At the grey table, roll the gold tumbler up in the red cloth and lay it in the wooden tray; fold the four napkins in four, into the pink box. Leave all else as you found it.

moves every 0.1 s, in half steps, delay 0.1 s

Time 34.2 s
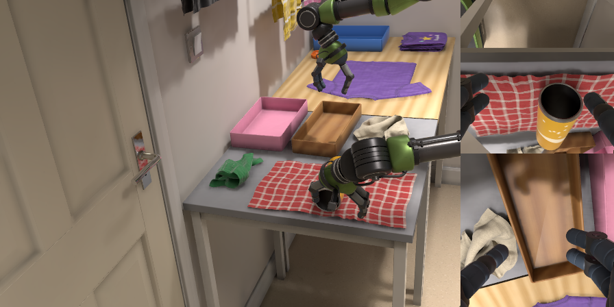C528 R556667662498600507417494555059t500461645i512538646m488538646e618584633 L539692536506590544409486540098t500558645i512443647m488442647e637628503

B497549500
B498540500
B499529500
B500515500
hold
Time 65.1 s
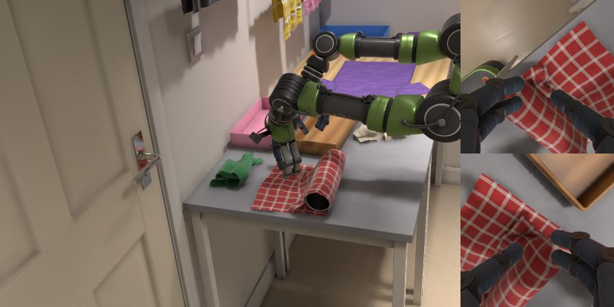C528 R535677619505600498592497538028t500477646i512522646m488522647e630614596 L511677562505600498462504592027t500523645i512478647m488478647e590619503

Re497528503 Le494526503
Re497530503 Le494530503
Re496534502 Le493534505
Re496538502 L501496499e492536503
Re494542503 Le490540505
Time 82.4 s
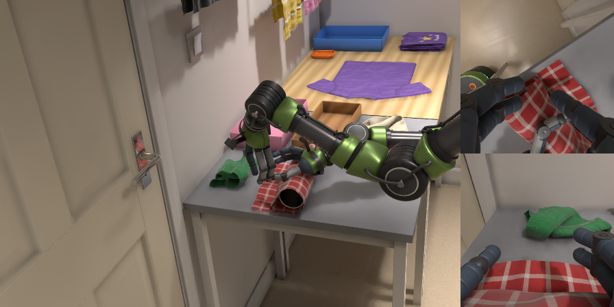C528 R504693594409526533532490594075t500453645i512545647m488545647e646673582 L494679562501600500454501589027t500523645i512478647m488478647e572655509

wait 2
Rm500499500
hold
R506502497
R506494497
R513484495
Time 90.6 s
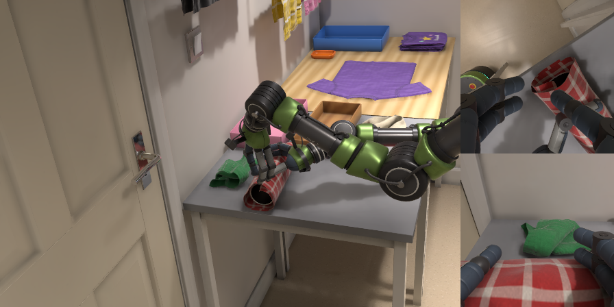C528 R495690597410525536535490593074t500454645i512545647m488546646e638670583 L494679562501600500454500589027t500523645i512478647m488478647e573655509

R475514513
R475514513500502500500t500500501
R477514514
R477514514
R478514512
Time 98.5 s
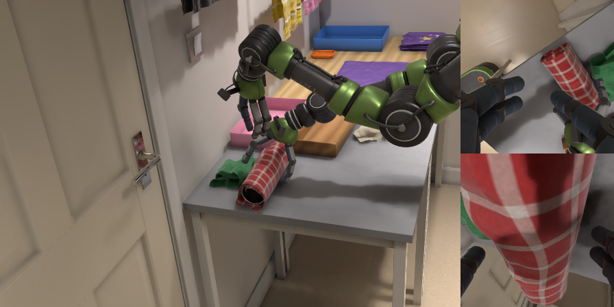C528 R498697599452584473586538466110t500436645i512563647m488563647e620625590 L493647562501600500454501589027t500523645i512478647m488478647e573623509

R499508499
hold
hold
hold
hold
hold
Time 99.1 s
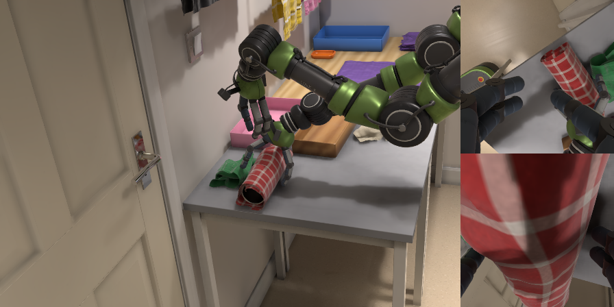C528 R497699599456585472587534466110t500436645i512563647m488563647e613618592 L493647562501600500454501589027t500523645i512478647m488478647e573623509

hold
Rt500505500i500495500m500495500
hold
Rt500505500
Rt500505500i500495500m500495500
Rt500505500i500495500m500495500
Rt500506500i500495500m500495500
Rt500506500i500495500m500495500
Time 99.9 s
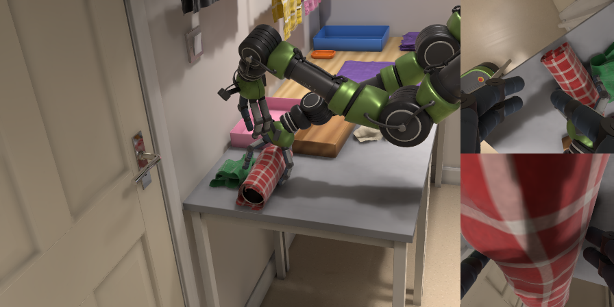C528 R497699599456585472587534466094t500444645i512555647m488555647e613618592 L493647562501600500454501589027t500523645i512478647m488478647e573623509

Rt500506500i500495500m500495500
Rt500506500i500495500m500495500
Rt500505500i500495500m500495500
Rt500506500i500495500m500495500
Rt500505500i500495500m500495500
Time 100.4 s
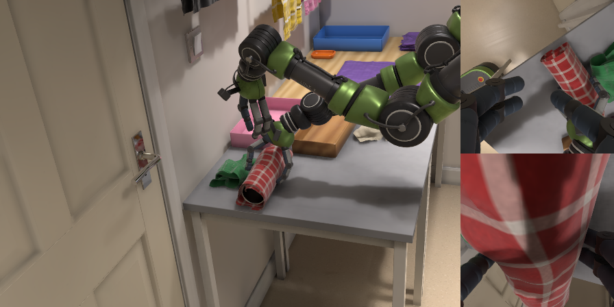C528 R497699599456585472587534466079t500452645i512548647m488548647e613618592 L493647562501600500454501589027t500523645i512478647m488478647e573623509

Rt500505500i500495500m500495500
Rt500505500i500495500m500495500
Rt500505500i500495500m500495500
Rt500505500m500495500
Rt500501500
hold
Rm500495500
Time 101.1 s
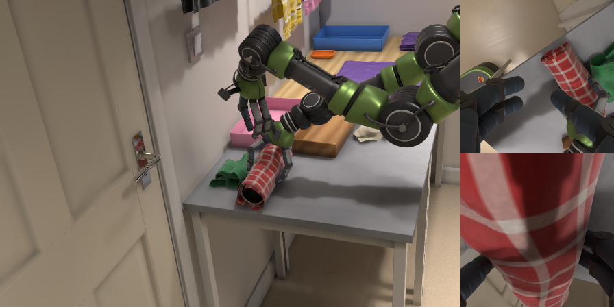C528 R497699599456585472587534466071t500456645i512545647m488543647e613618592 L493647562501600500454501589027t500523645i512478647m488478647e573623509

Rt500501500i500495500m500495500
Rt500501500i500499500m500499500
Rt500511499i500493499m500493499
Rt500521497i500486498m500486498
Rt500527495i500480497m500480497
Rt500527495i500479498m500479497
hold
Rt500526495i500478497
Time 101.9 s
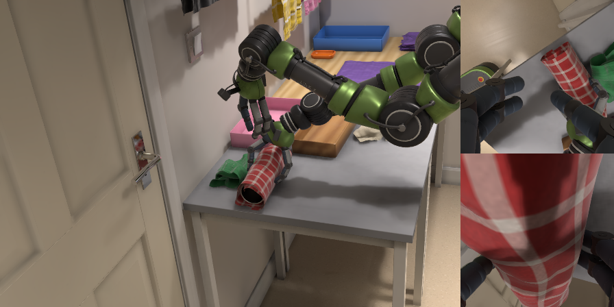C528 R497699598456585472587534466068t500458645i512544647m488542647e613618592 L493647562501600500454501589027t500523645i512478647m488478647e573623509

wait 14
R508488497501500501500
R511478497502500504500
R515464495503498508500
R520454496505500513500
R527440500506500517500
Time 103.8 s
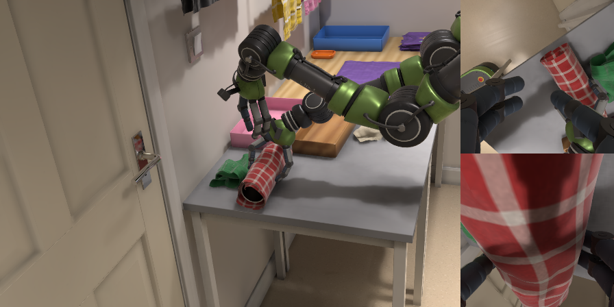C528 R498697598454585473587537467068t500458645i512544647m488542647e618623591 L493647562501600500454501589027t500523645i512478647m488478647e573623509

R533432503508500521500
R539430511508500524500
R542436519508502524500
R543450533
R543462545
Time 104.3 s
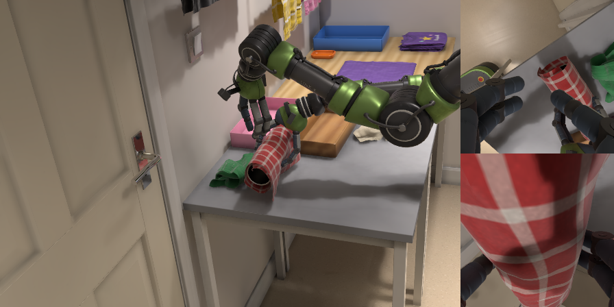C528 R504684600442578478580551469068t500458645i512544647m488542647e635635588 L493647562501600500454501589027t500523645i512478647m488478647e573623509

R544472553
R542480557499502499500
R541484559498502496500
R543486560498502496500 L503498500
R541486562498502496500
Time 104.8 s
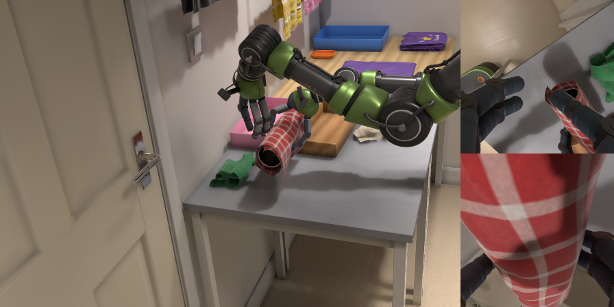C528 R513678611440577479579553468068t500458645i512544647m488542647e643639590 L493647562501600500454501589027t500523645i512478647m488478647e573623509

R541488562498502496500
R541490562497502494500
R541492562497502494500
R541494562497502494500
R541494562500502494500m500478497
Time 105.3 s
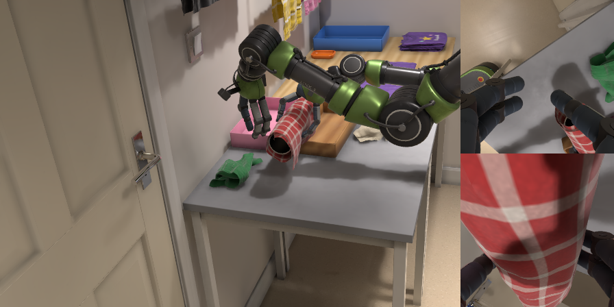C528 R522676625443579478580549466067t500458645i512544647m488542647e646639594 L493647562501600500454501589027t500523645i512478647m488478647e573623509

R541496562500502494500
R541496562498502493500
R541496562497502494500
R541496562497502494500
R541496562498504493500
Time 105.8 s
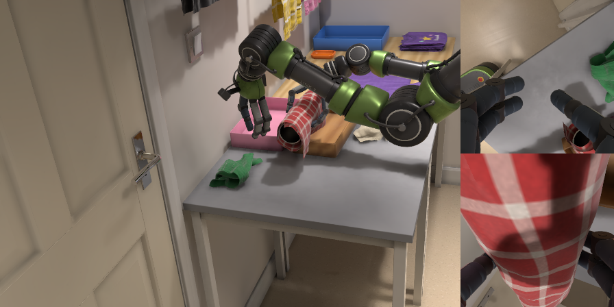C528 R530676639446581478582545464067t500458645i512544647m488542647e648639598 L493647562501600500454501589027t500523645i512478647m488478647e573623509

R541496562497504492500
R540496560497502492500
R540496560497502492500
R540496560497502492500
R541496562495502490500
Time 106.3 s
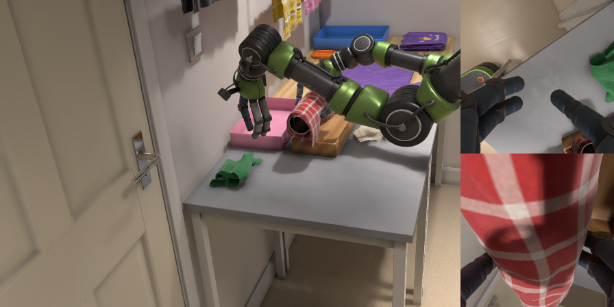C528 R539676653450583477584539462067t500458645i512544647m488542647e648638604 L493647562501600500454501589027t500523645i512478647m488478647e573623509

R541496562495502490500
R540496560495502490500
R535502551497502489500
R527510541497502489500
R520516526497500492500
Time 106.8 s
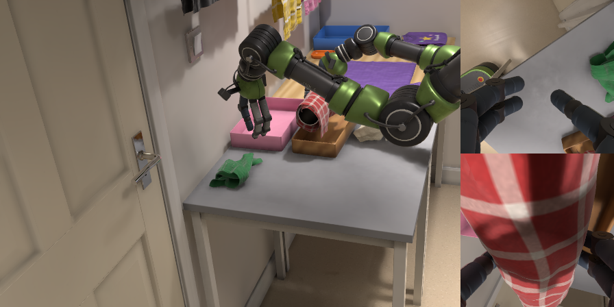C528 R547676667456586474585532459067t500458645i512544647m488542647e648635611 L494647563501600500454501589027t500523645i512478647m488478647e573623509

R512516516497500494500
R507510507
hold
hold
hold
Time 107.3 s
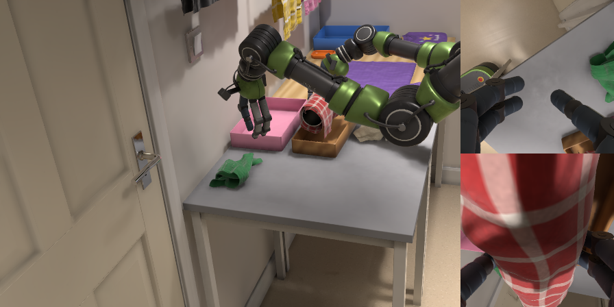C528 R550680671460587473587527458067t500458645i512544647m488542647e646633615 L494647563501600500454501589027t500523645i512478647m488478647e573623509

hold
hold
R500496497
R501494496
hold
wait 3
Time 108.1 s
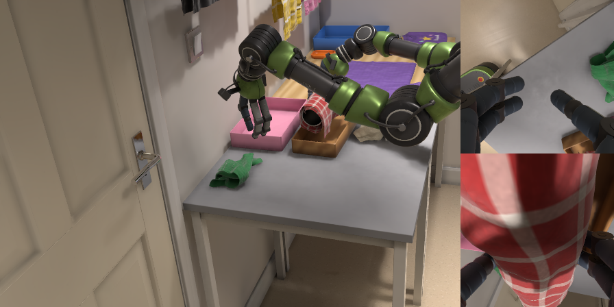C528 R550679671459587473587527458067t500458645i512544647m488542647e646633614 L494647563501600500454501589027t500523645i512478647m488478647e573623509

hold
hold
R501496499
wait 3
R499500499
R494506500
R492512503
R489518503
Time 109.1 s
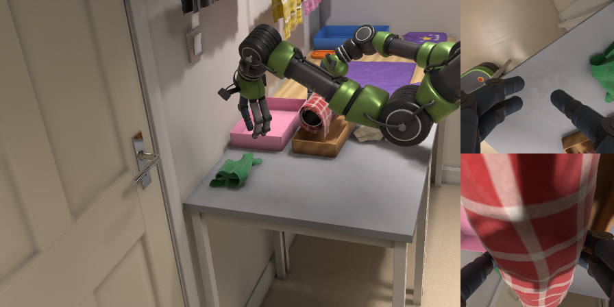C528 R549680671459587473587527458067t500458645i512544647m488542647e646633615 L494647563501600500454501589027t500523645i512478647m488478647e573623509

R489524503
R492526503
R496526502
R500526500
R501528499
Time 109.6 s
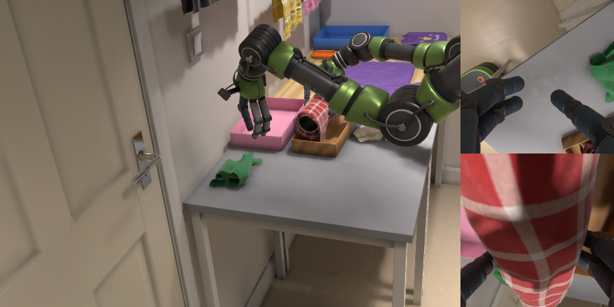C528 R547686672459587473587527458067t500458645i512544647m488542647e644630617 L493647563501600500454501589027t500523645i512478647m488478647e573623509

R503528497
R507524495
R512522492500500497500
R518518489497500494500
R522516488497500492500
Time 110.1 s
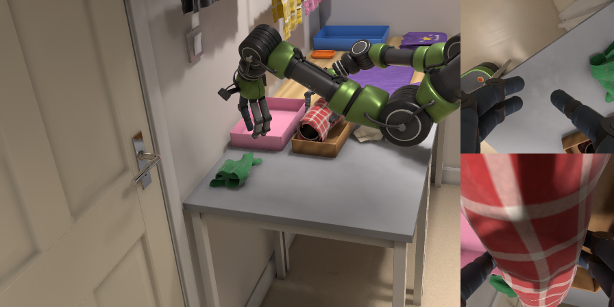C528 R548692672460587473587527458067t500458645i512544647m488542647e643630617 L494647563501600500454501589027t500523645i512478647m488478647e573623509

R519512488497500492500
R517508491498500493500
R508504494
R506500497499500499500
hold
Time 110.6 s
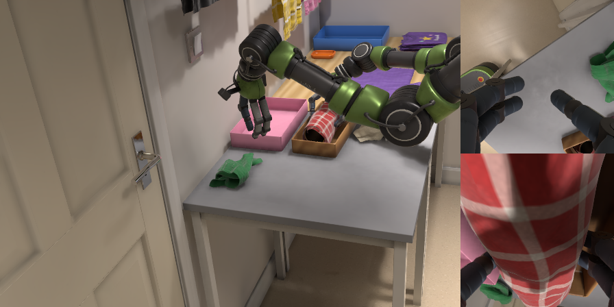C528 R551696670464589471588521458067t500458645i512543647m488542647e644631616 L494647563501600500454501589027t500523645i512478647m488478647e573623509

hold
hold
hold
R501500496
R501502496
R503506497
